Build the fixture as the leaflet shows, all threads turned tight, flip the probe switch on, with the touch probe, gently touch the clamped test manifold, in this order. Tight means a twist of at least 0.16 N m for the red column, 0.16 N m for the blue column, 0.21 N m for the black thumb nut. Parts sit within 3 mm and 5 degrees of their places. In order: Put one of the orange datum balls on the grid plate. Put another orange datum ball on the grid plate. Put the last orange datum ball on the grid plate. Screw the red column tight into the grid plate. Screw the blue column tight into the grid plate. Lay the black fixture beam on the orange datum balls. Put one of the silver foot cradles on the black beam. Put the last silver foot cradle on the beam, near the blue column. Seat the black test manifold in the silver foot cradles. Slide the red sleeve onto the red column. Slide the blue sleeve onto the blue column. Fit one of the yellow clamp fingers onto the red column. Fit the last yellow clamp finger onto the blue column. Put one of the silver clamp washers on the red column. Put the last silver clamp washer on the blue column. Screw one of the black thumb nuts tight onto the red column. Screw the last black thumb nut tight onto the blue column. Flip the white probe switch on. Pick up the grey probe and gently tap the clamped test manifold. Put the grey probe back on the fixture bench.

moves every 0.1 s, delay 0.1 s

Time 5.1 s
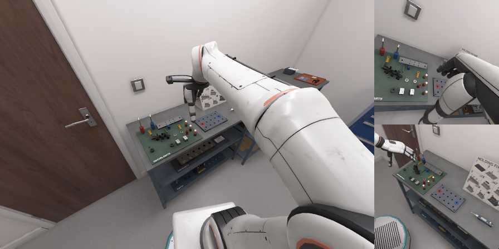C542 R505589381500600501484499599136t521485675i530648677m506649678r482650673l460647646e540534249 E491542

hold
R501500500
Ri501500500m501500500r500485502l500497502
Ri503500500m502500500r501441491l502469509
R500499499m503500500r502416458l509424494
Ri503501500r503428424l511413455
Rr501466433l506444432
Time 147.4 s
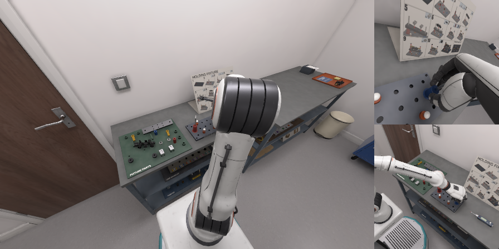C545 R554646420499600500542500591018t520546676i534585678m509585677r486561579l469560572e527534298 E472545

R499499501499517499500
R499499500499520499500
R499499500500527499500
R499499501500533499500
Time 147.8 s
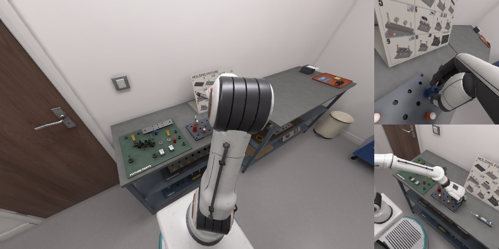C545 R554646420499600500566500575018t521546676i534585678m509585677r486561579l469560572e525535300 E472545

R499499501499539499500
R500499501499544499500
R500499501499547499500
R500499500499548499500
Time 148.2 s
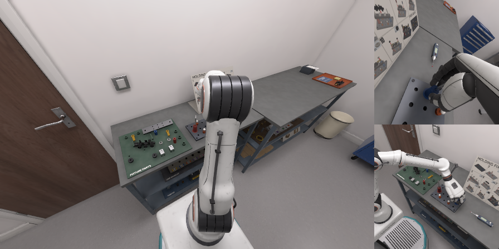C545 R554646420500600501599500513018t521546676i534585678m509585677r486561579l469560572e522541315 E472545

R501499500498548500500
R501499500498548500500t506527491i497488495
R501499499499549500500
R501499498499550500500
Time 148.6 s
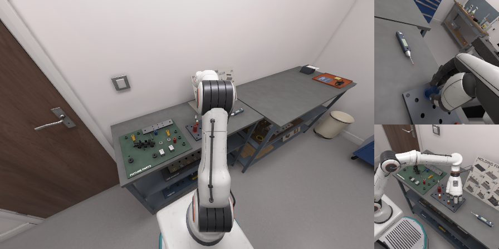C545 R554646420500600501587500451017t517547676i534584677m509587678r486561579l469560572e522550330 E472545

R501499497499548501500t511527492i498490497m499486495
R500499497499548501500t514527492i498490497
R500499498499537501500
R501499499500518501500t518526491i497488496m500489495
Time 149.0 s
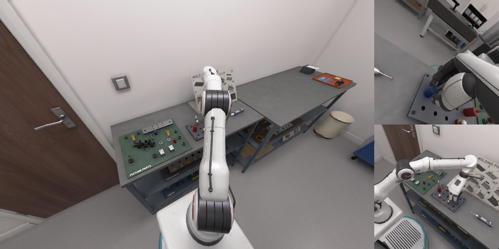C545 R554646420501600500535500406015t512548675i534584677m509584677r486561579l469560572e527567345 E472545

hold
Rt521525491i496487495
hold
Rt511513497i498493498m499495498
Rt500501500i501500500m500500501
Rt500499500i501501500m500501500
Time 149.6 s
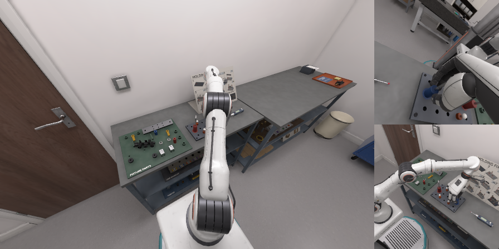C545 R554646420500600500528500404015t511548675i534584678m509584677r486561579l469560572e529570348 E472545

R502499499500502500500t501499500i500502500m500502500
R501499499500498500500t502498500i500502500m500502499
R501498499500489500500t502498500i500503500m500503500
R500497499500481500500t506492500i500508500m500510500r500498505l501498505
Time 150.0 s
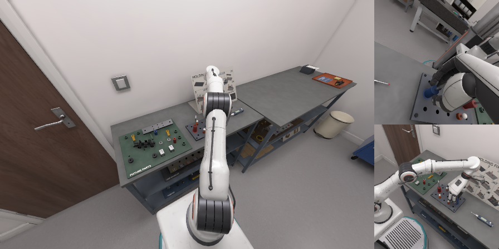C545 R554646420500600500531500405020t511545675i535587678m509587677r486561579l469560572e528569347 E472545

R500496499501475500500t509489501i499509500m500512500l500498504
R500495499501470500500t509491501i499508500m500508500r500497510l501497508
R499494498500469500500t505496501r500499506l500499505
R499494498500469500500t502500500r500500505l500500505
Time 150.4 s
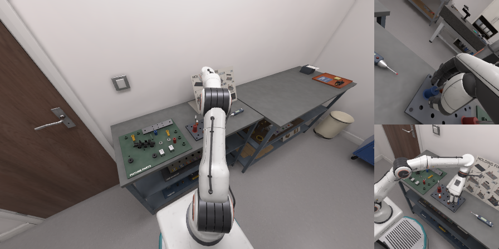C545 R555645420499600500561500421040t519535676i534595678m509597677r486559585l469557577e525562341 E472545

R499493499501469500500r500500503l501500502
R499492499501469499500r500499504l501500502
R499491498501469499500r500500503l501500502
R499489498501469500500r500499502l500500502
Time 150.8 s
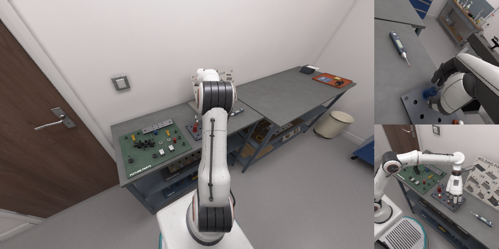C545 R555643420499600499591500458041t521535676i534597678m509597677r486558591l469557582e522551330 E472545

R500486498501468500500l500499502
R500485499501469500500
R500485499501469500500l501499501
R500485498501469500500
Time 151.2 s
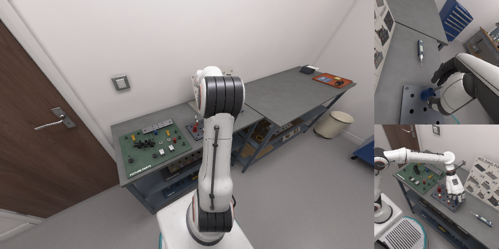C545 R554638420500600499600500505041t521535676i534597678m509597677r486557594l469556584e522541316 E472545

R501484498501469500500
R500481499501471500500
R501477499501474500500
R499474499501480500500
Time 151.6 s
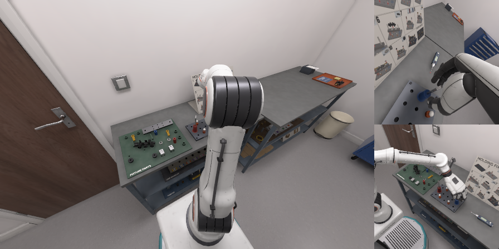C545 R554632420500600499587500550041t521535676i534597678m509597677r486557594l470555585e523535302 E472545

R498473500501487501500
R493477502501485501500
R487486504501478501500
R483494505501473500500
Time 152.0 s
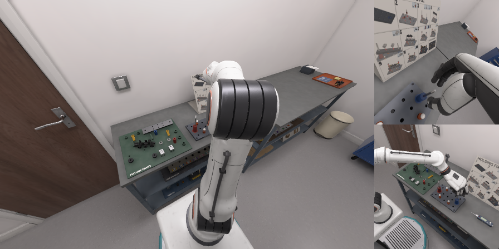C545 R552621421500600499567500575041t521535676i534597678m509597677r486557594l470555585e524533292 E472545

R483496505501471500500
R483497504501472501500
R484497503501474502500
R484498502501474501500
